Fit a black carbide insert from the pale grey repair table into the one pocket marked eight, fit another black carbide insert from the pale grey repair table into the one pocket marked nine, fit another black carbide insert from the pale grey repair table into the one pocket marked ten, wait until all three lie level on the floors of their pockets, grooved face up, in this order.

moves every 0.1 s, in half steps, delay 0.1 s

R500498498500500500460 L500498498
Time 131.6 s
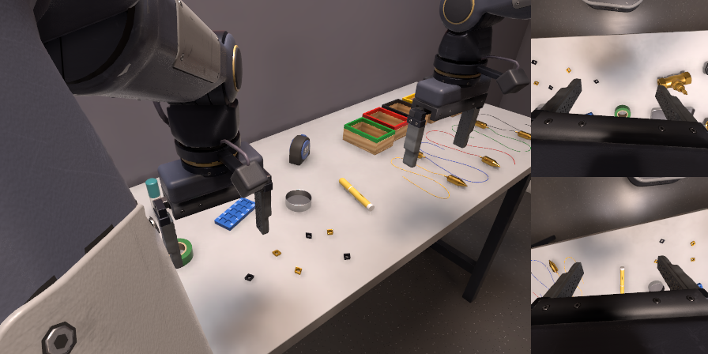C533 R574581387500600500411500454110e612494325 L487585342500600500411500454110e481493271

R491506496500492500460 L495498495
R475520492502482500460 L489500493
R452542488501466502460 L480500489
R434558483501450502460 L473498483
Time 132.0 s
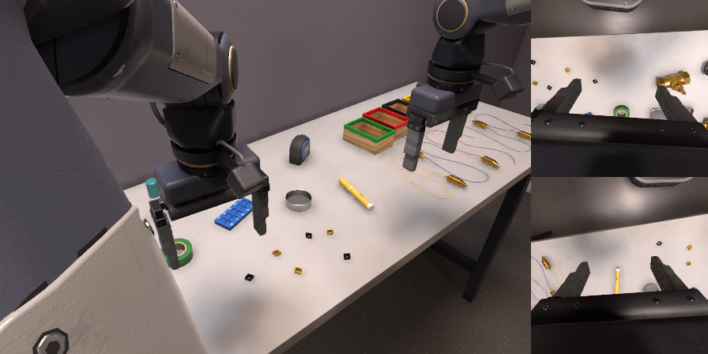C533 R569585386500600500418500443076e611495327 L485585341500600500411500454110e480493271

R422576480501438502460 L466498479
R417586479501430504460 L462500478
R416594481500428506467 L462500480
R421598480500426506500 L462498478
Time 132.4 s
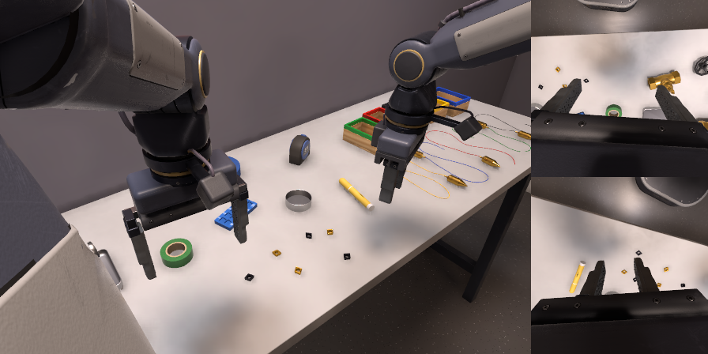C533 R553603383497600500454498411027e604501340 L478585337500600500411500454110e478492267

R432598483501430504500 L464498479
R446592486501438504500 L466498481
R463578491499450504500 L473500485
R481560493499462504500 L481498487
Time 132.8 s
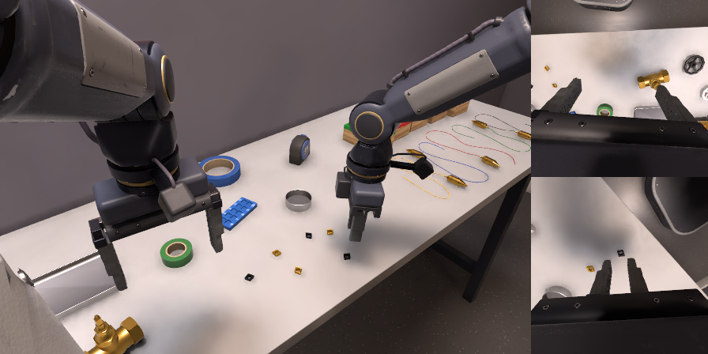C533 R541622380495600497497497400023e595512353 L471585334500600500411500454110e476492263

R493536496500478502500 L490498491
hold
R500502498502498500500
hold
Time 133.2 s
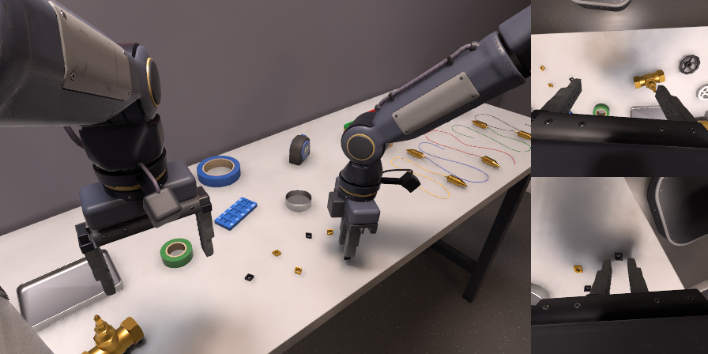C533 R540627380494600496508497400023e594515356 L469585333500600500411500454110e476492262

hold
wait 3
R500496498 L501498496
hold
hold
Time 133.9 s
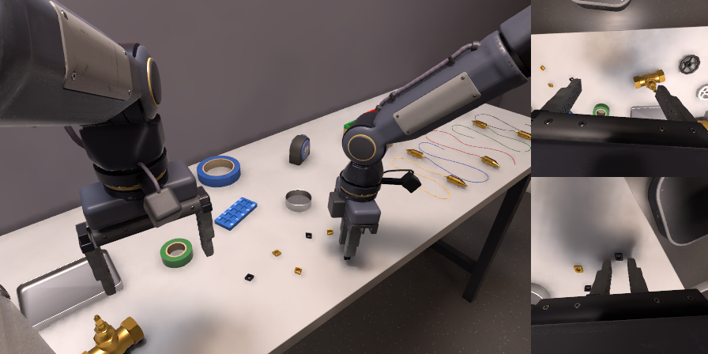C533 R540627380494600497507497400023e594514355 L469585333500600500411500454110e476492262

hold
R502508499
R502518499
R502522499
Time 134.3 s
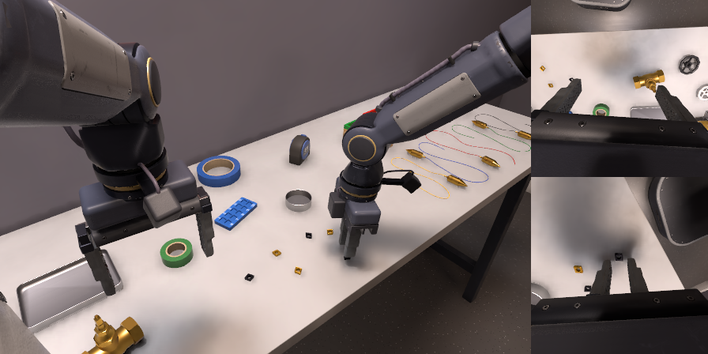C533 R540628380494600497507497400023e594515356 L470585333500600500411500454110e476492262

R500520498
R500514498
R500508498
R500504500
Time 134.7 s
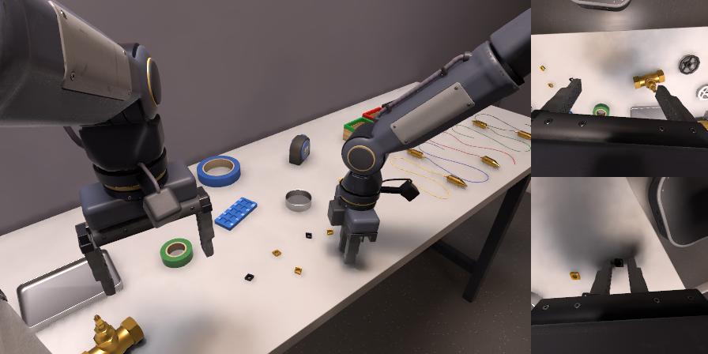C533 R540632379494600497507497400023e592517357 L470585333500600500411500454110e476492262

hold
hold
hold
R500498498500500500496
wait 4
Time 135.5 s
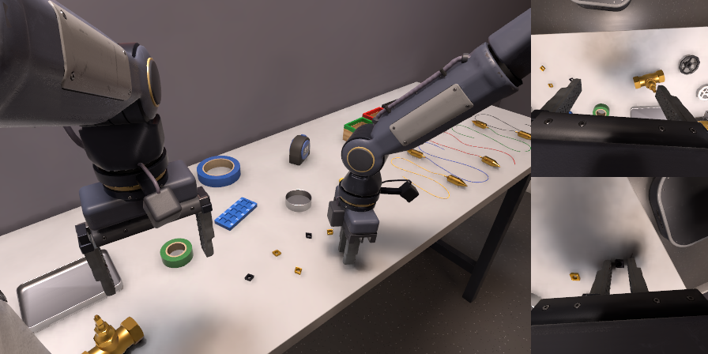C533 R540632380494600497507497400020e592517358 L469585333500600500411500454110e476492262

R500498498500500500496
hold
R500498498500500500496
hold
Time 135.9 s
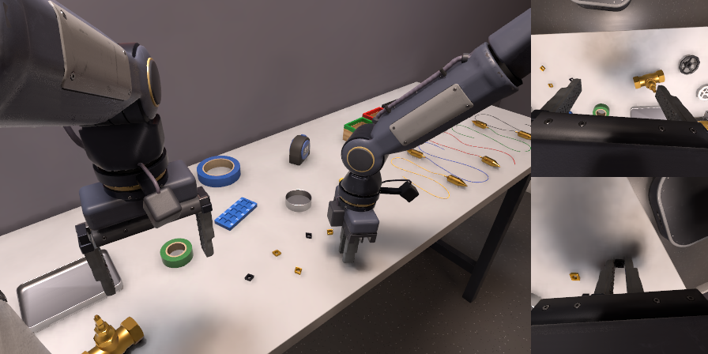C533 R540632380494600497507497400012e592517358 L470585333500600500411500454110e476492262

R500500498500500500497
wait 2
R498492500500502500500
R495480503500506500500
R481466512500522500500
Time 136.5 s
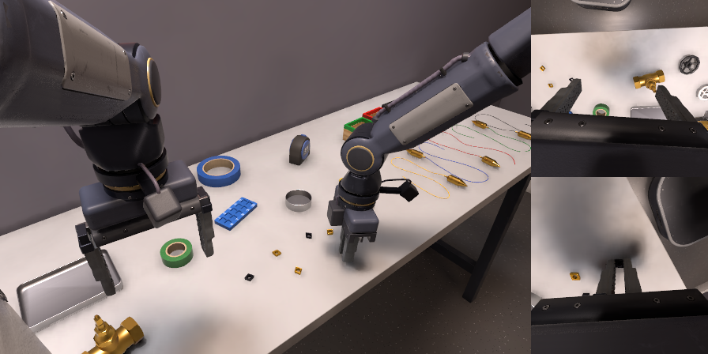C533 R539630380494600496506497400012e592516357 L470585333500600500411500454110e476492262

R464462522500548500500
R446464534502572500500
R436470542500584500500
R431478544500586500500e440512501
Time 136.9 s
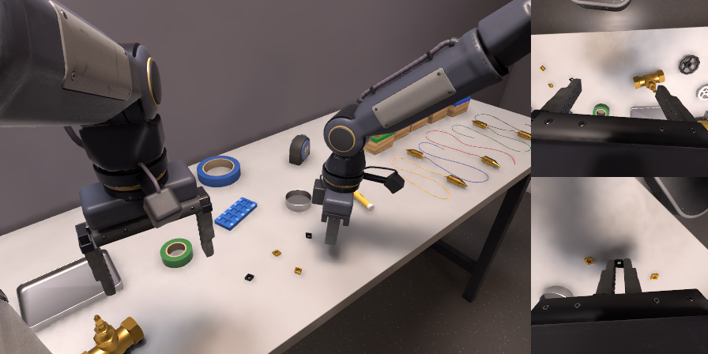C533 R529623387493600499461497408012e585515355 L469585333500600500411500454110e476492262

R429484546500588500500
R427490545502590500500
R427494545502588500500
R427498545502590500500
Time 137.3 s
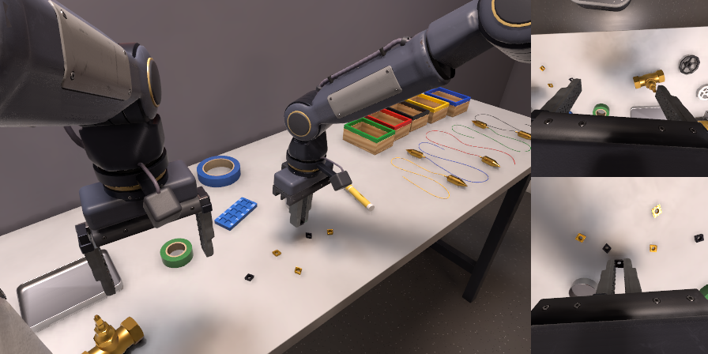C533 R514621396495600504414497449012e570519355 L469585333500600500411500454110e476492262

R427500545500590500500
R429504546500588500500 L502498499
R429508546502588500500
R431512543502586500500
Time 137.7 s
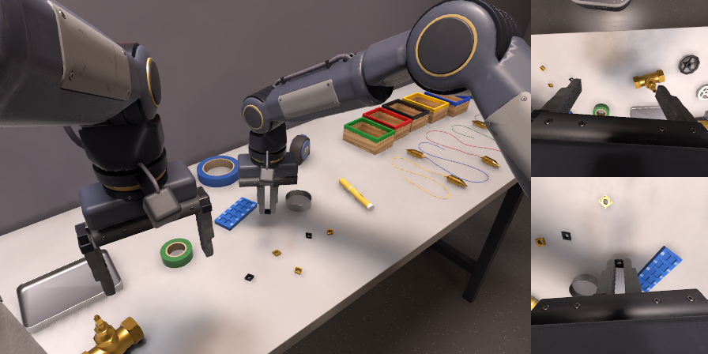C533 R499622406499600506401498511012e552531354 L470585333500600500411500454110e476492262

R439516538501578502500
R451518531501564502500
R466516522502546500500
R482510514502528500500
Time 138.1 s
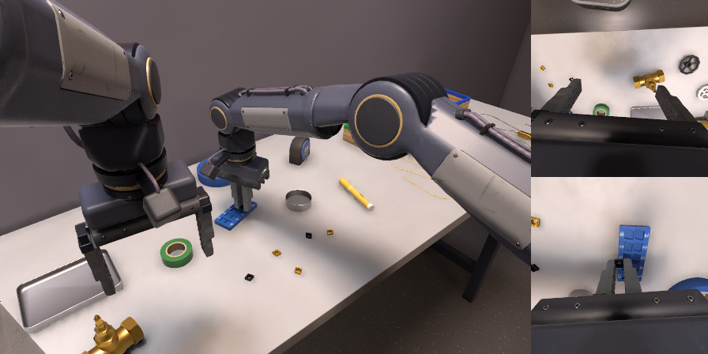C533 R488626413501600506416498554012e541550354 L469585333500600500411500454110e476492262

R495504505502512500500
hold
hold
hold
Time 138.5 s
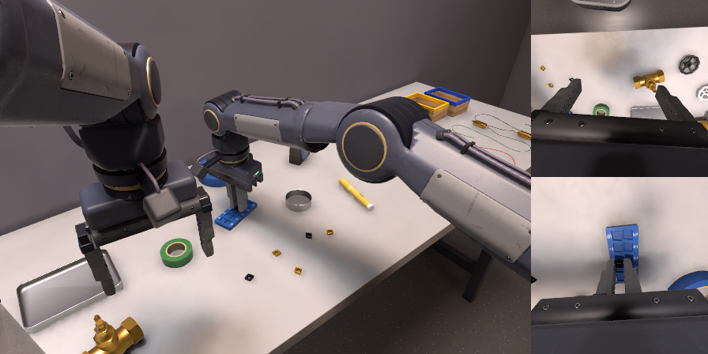C533 R487627413502600507419497559012e540553354 L470585332500600500411500454110e476492262

R500498498500500502500
hold
R502504499
R504510499
R504512499
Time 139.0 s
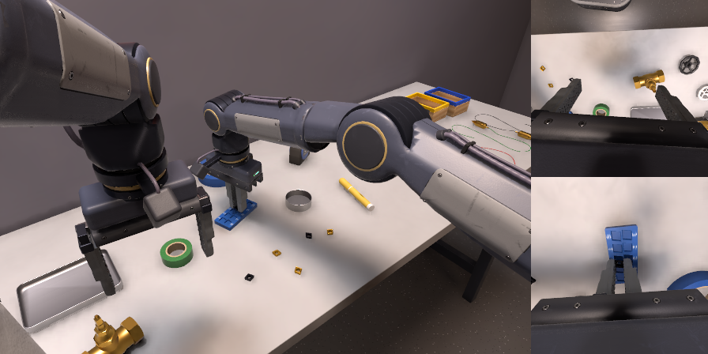C533 R487628413501600506419497559012e540554354 L470585333500600500411500454110e476492262

R502508500
R502506500
R502504499
R503502497
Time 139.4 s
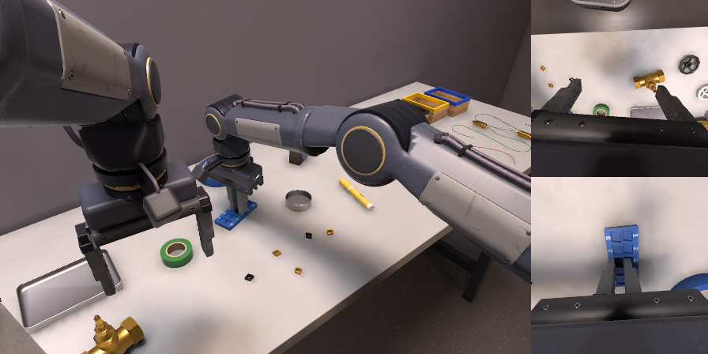C533 R487630414501600506419497559012e540555354 L469585333500600500411500454110e476492262

hold
R500500498
hold
hold
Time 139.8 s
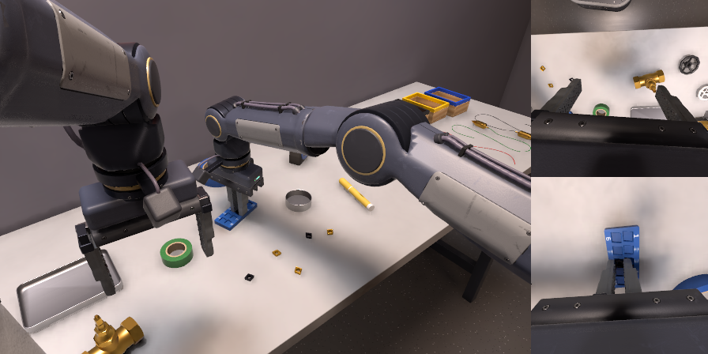C533 R487630414501600507419497559012e540556354 L470585333500600500411500454110e476492262

hold
R502498499500500500511
hold
hold
hold
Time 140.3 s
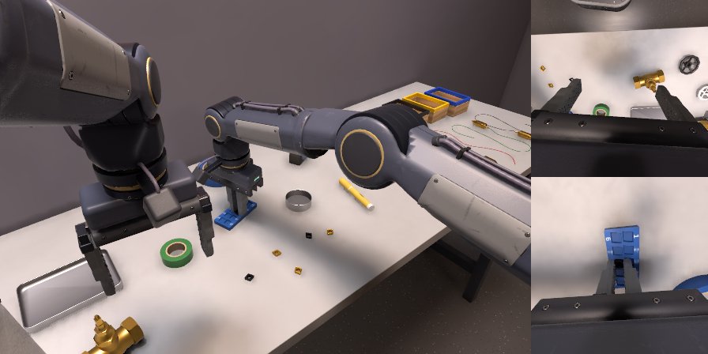C533 R487630414501600506419497559017e540556354 L469585333500600500411500454110e476492262

hold
hold
R503496497
R504486493500496500500
R503476486500488500500
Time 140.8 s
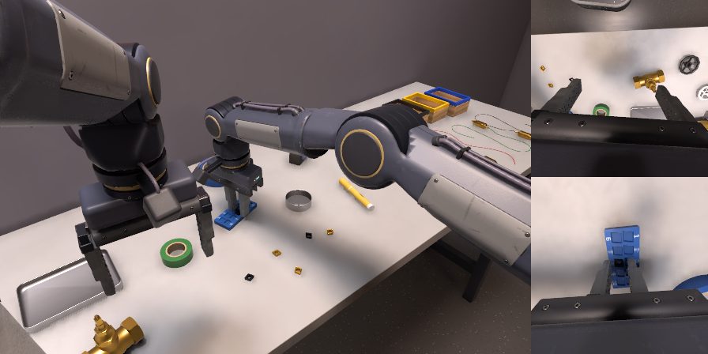C533 R487630414501600506419497559023e540554354 L469585333500600500411500454110e476492262

R505468472502468500500
R507466456502446500500
R510470443502430500500
R511478433500424500500e534426488
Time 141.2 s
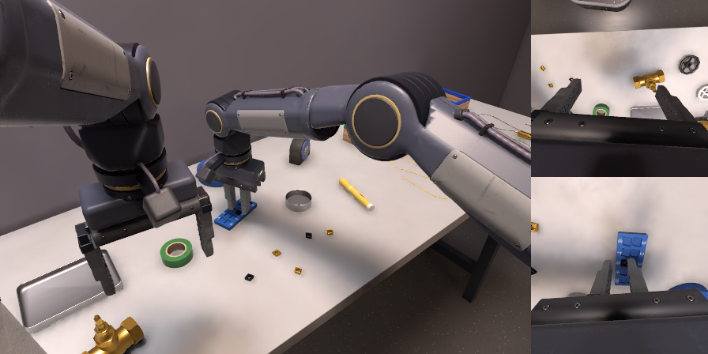C533 R488624407499600507406496534023e544538352 L470585332500600500411500454110e476492262

R510484426500420500500e537436491
R511490424500420500500e535446492
R511496424502420500500e531454493
R511502424502422500500e530464495
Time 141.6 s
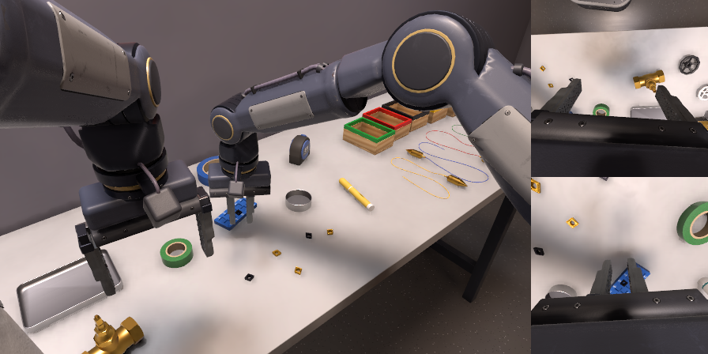C533 R490621392495600506403496477023e552525349 L470584333500600500411500454110e476492262

R511506424500422500500
R510510426500422500500
R511514433500428500500
R508518442500438500500
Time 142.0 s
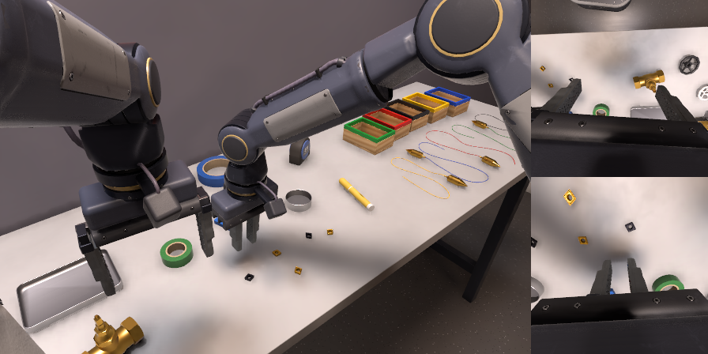C533 R492623377492600504430497429023e557520349 L470585333500600500411500454110e476492262

R507518456500450500500
R505516472500464502500
R503510486498482501500
hold
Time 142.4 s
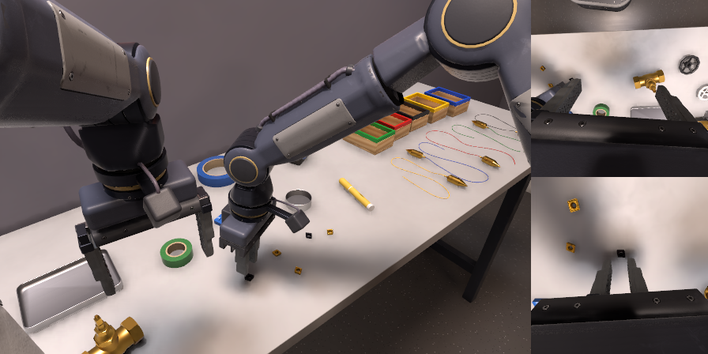C533 R493627369490600501457496410023e558521351 L469585333500600500411500454110e476492262

R500498498500500500500
hold
R502500499
R502508499
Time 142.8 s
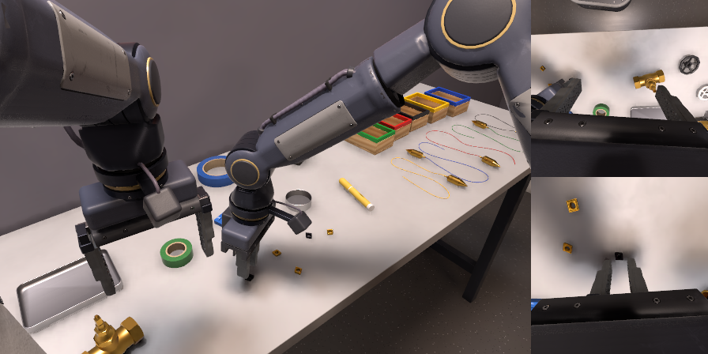C533 R493627369490600500457496410023e558521351 L470585333500600500411500454110e476492262

R502516499
R500518498
R500518498
R500512498500502500500
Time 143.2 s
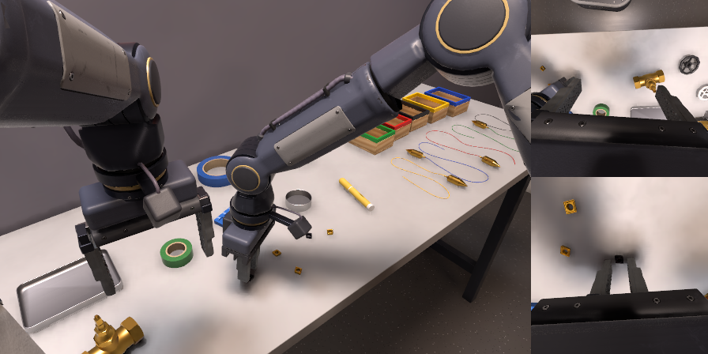C533 R493630369490600500457496410023e557523351 L470585333500600500411500454110e476492262

R502508499
hold
hold
hold
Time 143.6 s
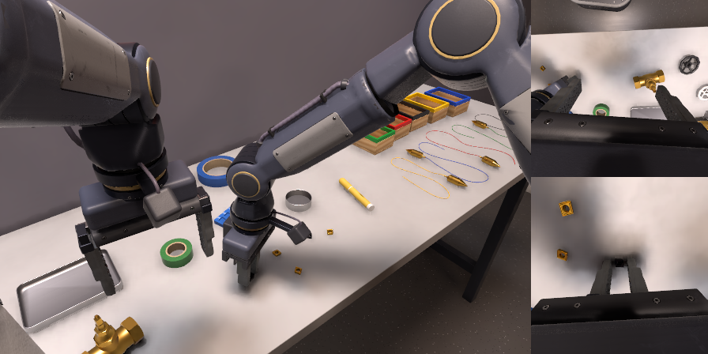C533 R493632369490600500456496410023e556524351 L470585333500600500411500454110e476492262

R500498500500500500496
hold
hold
hold
R502498499500500500496
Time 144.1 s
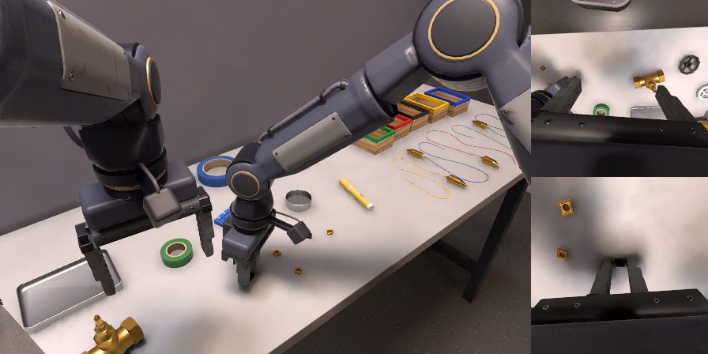C533 R492632369490600500456496410019e556524351 L470585333500600500411500454110e476492262

R502498499500500500496
R500498498500500500496
R500500498502500500496
R500500498502500500497
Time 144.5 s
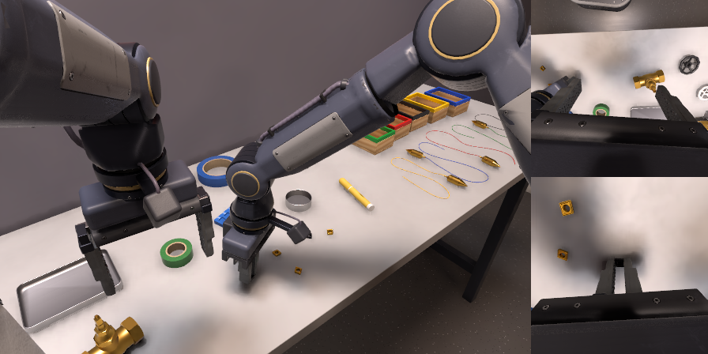C533 R492632369491600500456496410012e556524351 L470585333500600500411500454110e476492262

R502498499500500500500
R502492500500502500497
R501480504500504500500
R500468516500520500500
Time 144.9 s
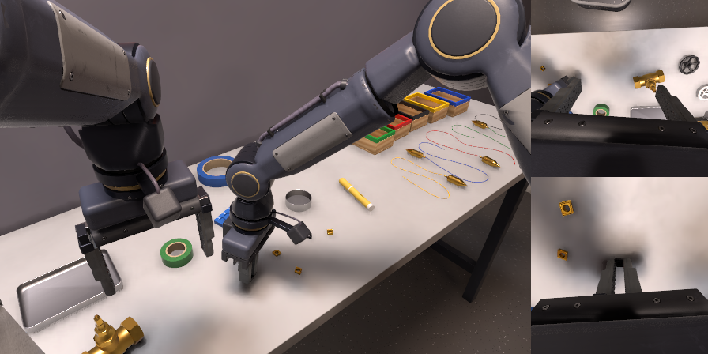C533 R493631369491600501456496411012e557523351 L469585333500600500411500454110e476492262

R499462535500544500500
R498462555500564500500
R497468569500574500500
R497478576500578500500
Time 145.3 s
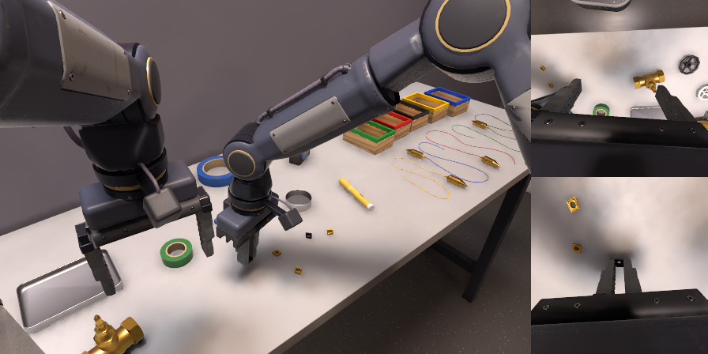C533 R492624378491600504429496430012e556521349 L470585333500600500411500454110e476492262

R498484580500580500500
R496492580502578500500
R496496580502580500500
R497502578500580500500
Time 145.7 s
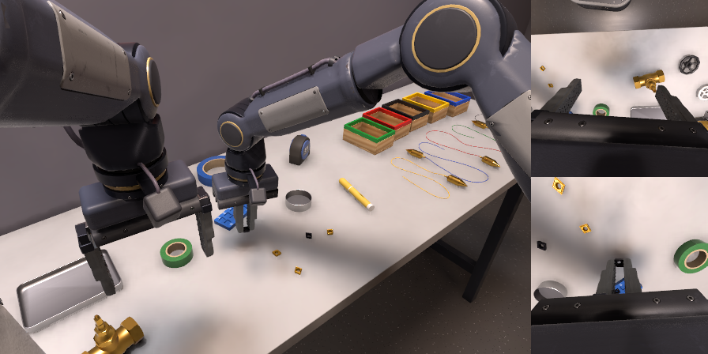C533 R491621395495600508402496481012e550527350 L470585333500600500411500454110e476492262

R499506578500578500500
R499512576502576500500
R497518567502570500500
R499518551502556500500
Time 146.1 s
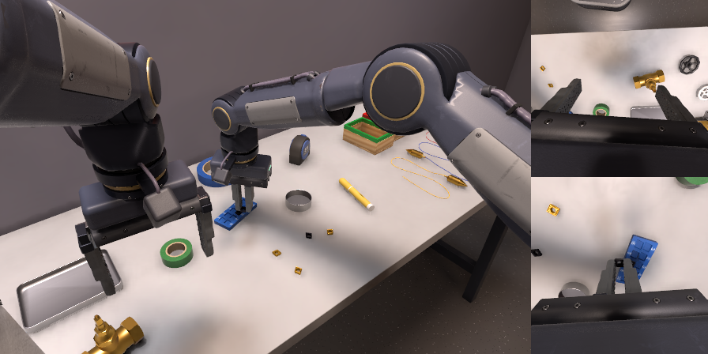C533 R490623410500600509406497535012e543543353 L469585333500600500411500454110e476492262

R499518535502542500500
R501512519502526500500
R500506506
hold
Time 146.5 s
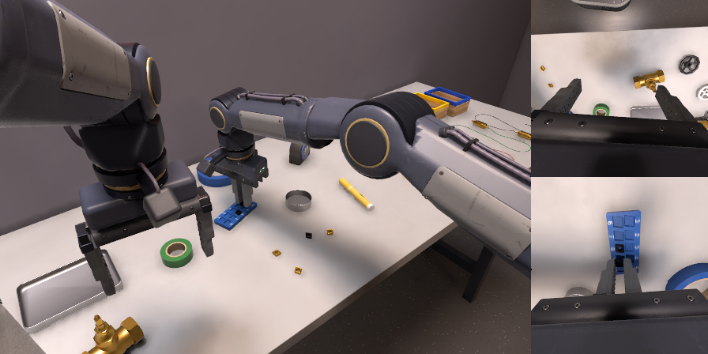C533 R490627417502600509419497559012e541554355 L470585333500600500411500454110e476492262

hold
hold
R502504500
R503510503
R504512501
